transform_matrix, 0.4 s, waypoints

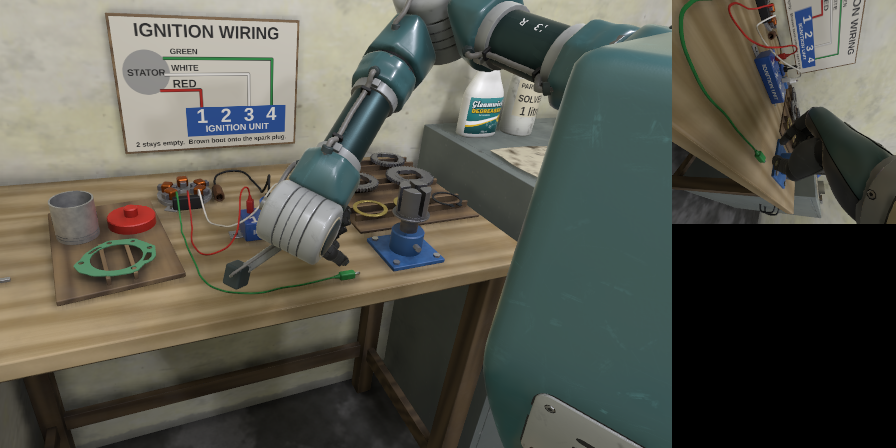R 429 -184 52, -14 -64 -76, 88 -43 20, 10, tips 15 29 124, 15 64 125, 6 44 74, -10 40 66, -21 39 60. Base. Camera 59 288 427, 55 -69 -48, -75 -65 8
matrix: 0.450 0.882 -0.140 0.429 0.642 -0.428 -0.636 -0.184 -0.621 0.197 -0.759 0.052; gripper: 0.010; thumb: 0.015 0.029 0.124; index: 0.015 0.064 0.125; middle: 0.006 0.044 0.074; ring: -0.010 0.040 0.066; little: -0.021 0.039 0.060
base: 0.000 0.000 0.000

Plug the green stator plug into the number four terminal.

matrix: 0.325 0.893 -0.311 0.426 0.633 -0.450 -0.630 -0.182 -0.703 0.008 -0.711 0.045; thumb: 0.015 0.030 0.124; index: 0.015 0.063 0.125; middle: 0.006 0.044 0.073; ring: -0.010 0.040 0.065
